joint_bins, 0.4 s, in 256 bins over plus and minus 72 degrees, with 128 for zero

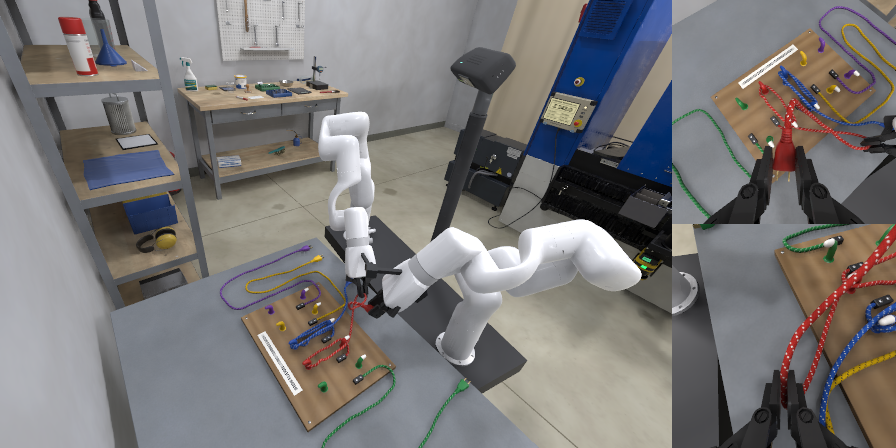R joints -33 15 84 156 -21 -12 -11, 283 74 62, 13 61 -79, 98 -20 0, 6. L joints 26 -61 -18 162 -9 46 -13, 372 264 223, 46 -26 -85, -50 -87 0, 23. Camera 770 697 858, -41 -72 -56, -89 45 8

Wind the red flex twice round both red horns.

95 133 148 114 124 147 134 0 133 145 122 117 130 108 126 0
